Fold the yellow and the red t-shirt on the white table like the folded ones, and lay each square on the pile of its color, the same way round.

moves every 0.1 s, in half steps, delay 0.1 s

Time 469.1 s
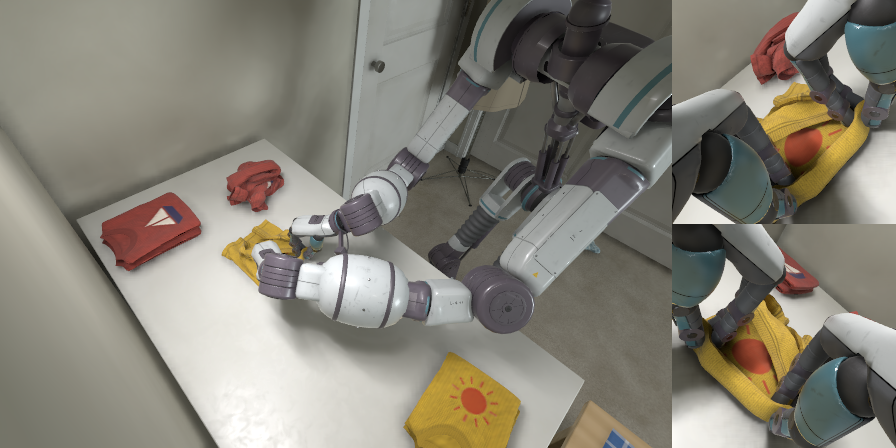C548 R486707409486599506410485541002t522548653i529570656m506570653e569693492 L465708386493599513548515414002t518456653i525435655m506433654e589662347

R496464507508498506500 L496462500507498508500
R497454505509496509500 L498452499509498509500
R498448504509496509500 L501448498508496511500
R499448502509496509500e472486502 L501446498508494511500
R499446502511496510500e469484505 L504446495511494510500
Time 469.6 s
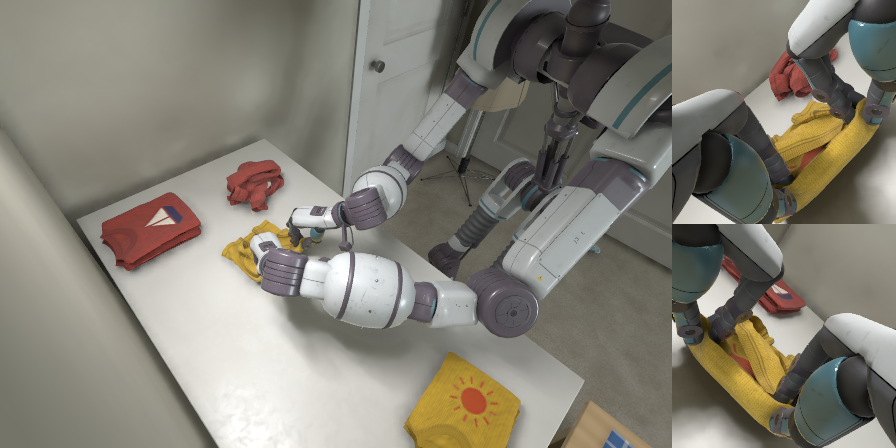C548 R485696410479597512411476538002t522548653i529570656m506570653e564691493 L464697387485597518548523416002t518456653i525435655m506433654e591663345

R499446502510494512500 L505444494510494512500
R499446502510492512500 L506444492510492512500
R499444502510490512500 L508442493510490512500e529508481
R499444502510488512500 L511444492510488512500
R498446504508488511500 L511444492510486512500
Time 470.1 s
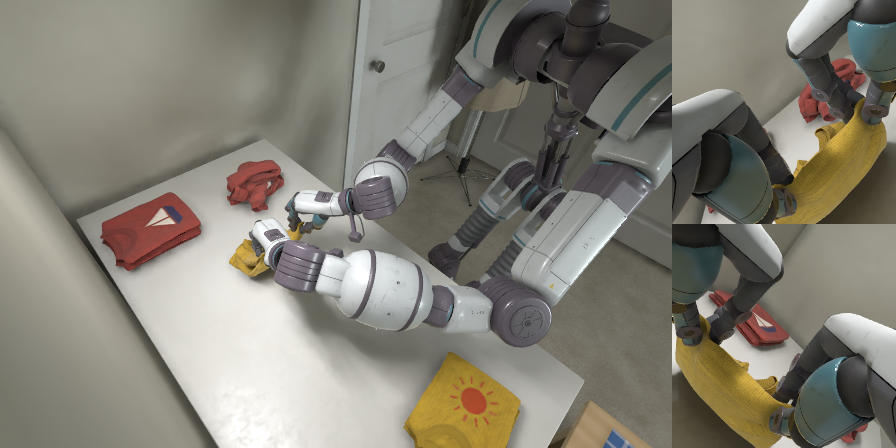C548 R484681411468593519412464530001t522548653i529570656m506570653e557687494 L465682386474593525551535422002t518456653i525435655m506433654e597665341

R498446504506486510500e487492509 L511446492510486512500
R499448502507486508500e501500503 L512446495508486511500
R499450502505486507500e501500503 L512450493505486509500
R499450502504486506500e504502502 L513450491503486508500
R501454503504484506500e511508501 L517454493504484506500
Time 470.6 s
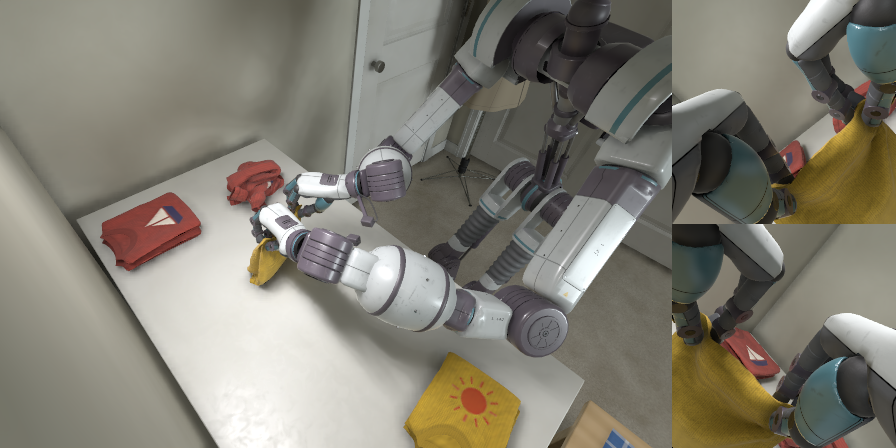C548 R483666412457588520412454516001t522548653i529570656m506570653e554685496 L467667384462588527557546432002t518456653i525435655m506433654e605667338

R501454503504482506500e504504506 L519454494504482506500
R502454501504482506500e489494517 L520454492504482506500
R502454501502482505500e480488522 L521454490502482505500
R502460501502480505500 L522460491502480505500
R502464501501480503500 L521464493503480504500
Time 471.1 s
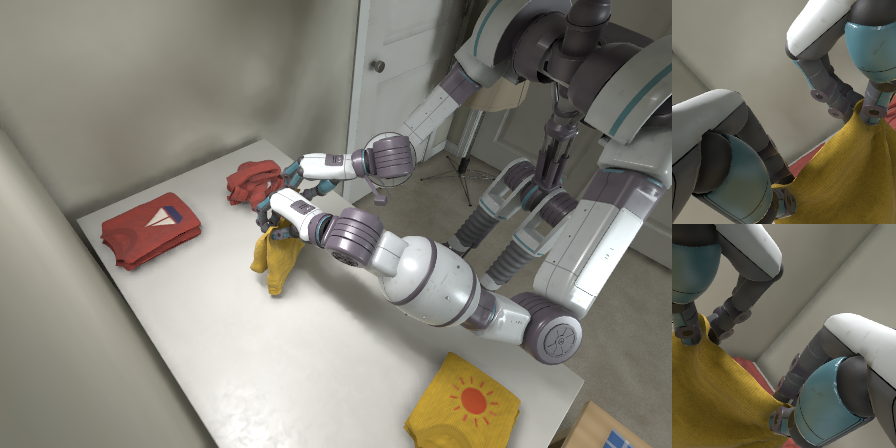C548 R483653412450585514414449500001t522548653i529570656m506570653e552684498 L472654382453585522564551443002t517456653i525435655m506433654e612669335

R502468501499484502500 L519468494501484503500
R500474500499488502500 L516474495499488502500
R500486500502490501500 L511486496500492500500
R500492500 L504492497500494500500
L501496498
